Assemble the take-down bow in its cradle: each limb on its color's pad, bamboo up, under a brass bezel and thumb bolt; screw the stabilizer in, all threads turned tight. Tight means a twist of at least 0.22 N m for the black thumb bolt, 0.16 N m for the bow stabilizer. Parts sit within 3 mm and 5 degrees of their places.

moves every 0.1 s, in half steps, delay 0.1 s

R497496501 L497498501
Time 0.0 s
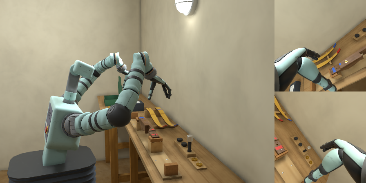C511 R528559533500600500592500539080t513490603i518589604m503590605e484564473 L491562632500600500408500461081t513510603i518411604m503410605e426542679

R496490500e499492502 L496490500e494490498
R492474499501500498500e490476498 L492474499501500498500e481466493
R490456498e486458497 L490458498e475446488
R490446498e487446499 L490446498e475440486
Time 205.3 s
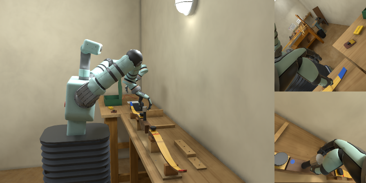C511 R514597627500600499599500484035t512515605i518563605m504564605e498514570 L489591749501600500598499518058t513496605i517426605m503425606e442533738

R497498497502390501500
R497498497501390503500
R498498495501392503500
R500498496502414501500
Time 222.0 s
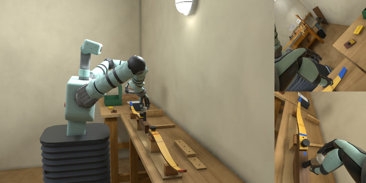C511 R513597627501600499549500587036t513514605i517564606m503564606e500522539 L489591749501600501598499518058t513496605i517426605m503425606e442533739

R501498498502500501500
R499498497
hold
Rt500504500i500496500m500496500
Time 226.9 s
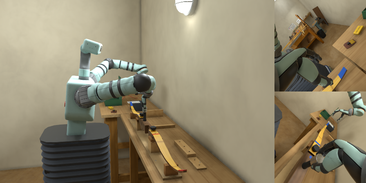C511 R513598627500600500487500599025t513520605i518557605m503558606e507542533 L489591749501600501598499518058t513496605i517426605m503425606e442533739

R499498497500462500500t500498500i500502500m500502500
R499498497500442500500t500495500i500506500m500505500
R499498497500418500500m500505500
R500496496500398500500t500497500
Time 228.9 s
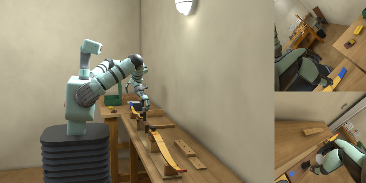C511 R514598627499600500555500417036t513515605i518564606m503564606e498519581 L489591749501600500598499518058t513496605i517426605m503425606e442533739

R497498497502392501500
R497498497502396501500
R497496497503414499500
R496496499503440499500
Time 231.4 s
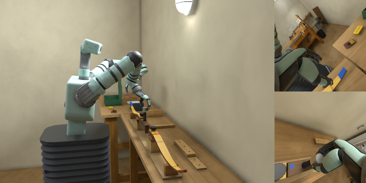C511 R514598627499600500566501425022t512522604i519556605m504557605e498519581 L489591749501600501598499518058t513496605i517426605m503425606e442533739

R498496495501606498500i498484494
R498496495501606498500
R496496494500604500500t505525491i499485495m500492497
R496496494500596500500t505524491
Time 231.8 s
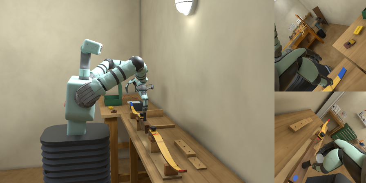C511 R514598627500600500500500400022t512522604i518556605m503557605e500524585 L489591749501600501598499518058t513496605i517426605m503425606e442533739

R498496495500584500500t504523492
R497496497500574500500e525540474
R495496496500566500500t504522493i498486496m501493498
R497496497502558501500t506521493
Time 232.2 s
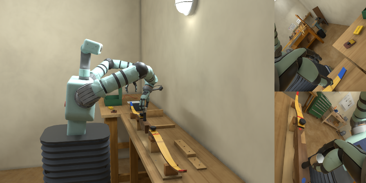C511 R514598626500600500434500425021t510522604i519556605m503557605e507534579 L489591749501600501598499518058t513496605i517426605m503425606e442533739

R497496497502552501500i498487496
R494496498500550500500t509519494i498488496m500493497
R496496499500544500500t509518494i498489496
R496496499500526500500t510517495i498490496
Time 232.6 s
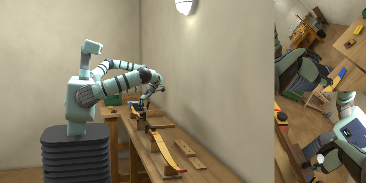C511 R514598626500600500410500456021t508522604i519555605m503558605e510539572 L489591749501600501598499518058t513496605i517426605m503425606e442533739

hold
Rt511522493i498488496m501491497
Rt512525491i498486495
R496496499500502500500t512526490i498485494m501490496
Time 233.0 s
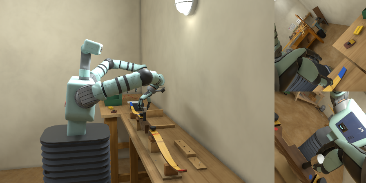C511 R514598626500600500407500463021t508522604i519555605m503558605e510540571 L489591749501600501598499518058t513496605i517426605m503425606e442533739

R496496499500506500500
R496496499500510500500t513526490
R496496499502512501500i498484495
R496496499502512501500
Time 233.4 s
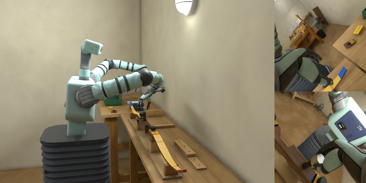C511 R514598626500600500405500467021t509522604i519555605m504558605e511540570 L489591749501600501598499518058t513496605i517426605m503425606e442533739

hold
hold
R496496499500506500500t513524491i498486495m500491497
R496496499500512500500
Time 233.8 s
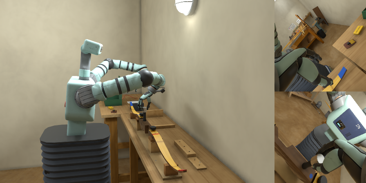C511 R514598626499600500404499472021t510522604i519555605m504558605e511541569 L489591749501600501598499518058t513496605i517426605m503425606e442533739

R496496499501512498500t513523492i498487495
R496496500501512498500t503519494
Rt491513496i499489497m500492498
R496496505500502500500t490506499i499492498
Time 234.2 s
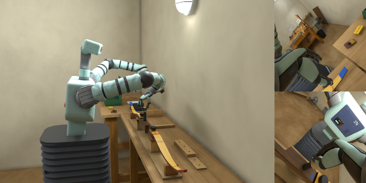C511 R514598625500600500402500480003t526536600i518549603m503554604e512542567 L489590748501600501598499518058t513496605i517426605m503425606e442533739

Rt490503500i499495499m500495499
Rt490499501i500498499m501497499
R497498501500500500500t489497501i500500499m501498499
Ri500499500
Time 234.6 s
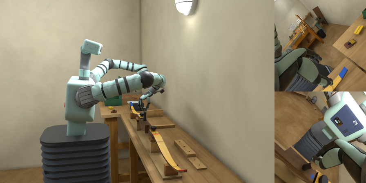C511 R514598625500600500402500481004t524534602i518549604m503554605e512542566 L489590748501600501598499518058t513496605i517426605m503425606e442533739

Rt490500500i500498500m500496499
R498498506
Rt494500501
R497498507t493496501i500502500m500499499
R498498510501496498500t492488502i500509501m500505500
Rt491481502i500515501m500510500
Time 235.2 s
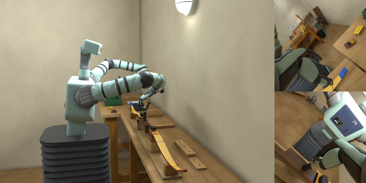C511 R514597625499600500402499481005t524533602i518549604m503554605e512542566 L489590749501600501598499518058t513496605i517426605m503425606e442533739

Rt491482502i500514501m500510500
Rt490486501
Rt495494500
Rt498499500
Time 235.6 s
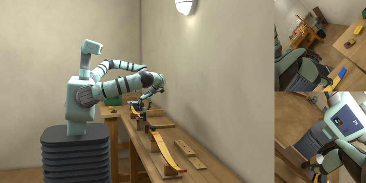C511 R514598627500600500402500480039t513513604i518565605m503565605e512542567 L489591750501600500598499518058t513496605i517426605m503425606e442533739

hold
R497498497
hold
Rt500499500i500502500m500502500
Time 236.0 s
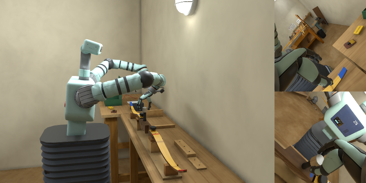C511 R514598626500600500402500480039t512513604i518565605m503565605e512542567 L489591749501600501598499518058t513496605i517426605m503425606e442533739

R499492497t500493500i500507500m500507500
R497486497t500490500i500510500m500510500
R497476497
R497462497
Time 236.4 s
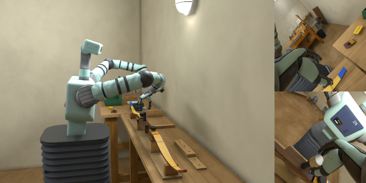C511 R513596626500600500402500480054t512506604i518573605m503573605e511540567 L489591749501600501598499518058t513496605i517426605m503425606e442533739

R499444497
R499428497
R497424497
R497428497
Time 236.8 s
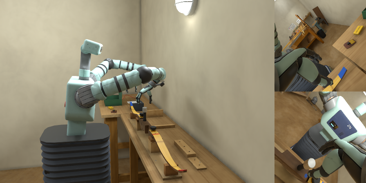C511 R514585626500600500402500480059t512503604i518575605m503575605e509535567 L489591749501600501598499518058t513496605i517426605m503425606e442533739

R497444497
R497464497
R499480497
hold
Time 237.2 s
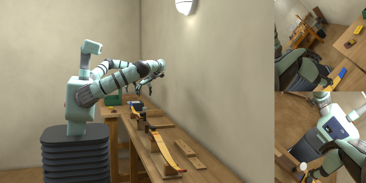C511 R513573626500600500402500480059t512503604i518575605m503575605e507528568 L489591749501600501598499518058t513496605i517426605m503425606e442533739

hold
hold
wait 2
R495498496
hold
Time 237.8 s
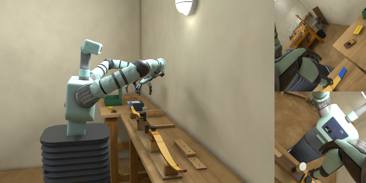C511 R514573626500600500402500480059t512503604i518575605m503575605e506528568 L489591749501600501598499518058t513496605i517426605m503425606e442533739

hold
hold
hold
hold
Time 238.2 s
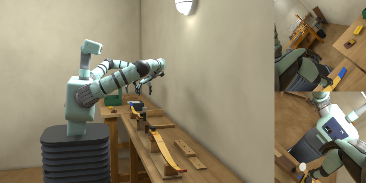C511 R513573626500600500402500480059t512503604i518575605m503575605e506528568 L489591749501600501598499518058t513496605i517426605m503425606e442533739

hold
hold
hold
hold
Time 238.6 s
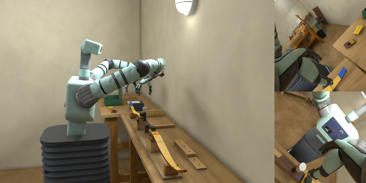C511 R513573626500600500402500480059t512503604i518575605m503575605e506528568 L489591749501600501598499518058t513496605i517426605m503425606e442533739

done
